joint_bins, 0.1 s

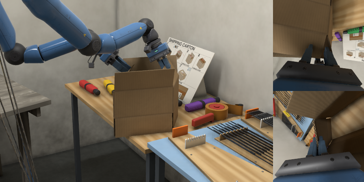R joints -6 39 61 -29 -89 -35, 704 -263 257, 22 -46 -86, -55 67 -50, 8. L joints -28 13 94 20 -60 -24, 574 -125 261, 50 -60 -63, 77 64 0, 40. Torso joints 781. Base. Camera -557 -1566 821, 60 72 -34, 77 -64 0

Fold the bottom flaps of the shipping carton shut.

128 129 126 128 129 128 0 128 130 121 129 132 126 109 128 128 128 128
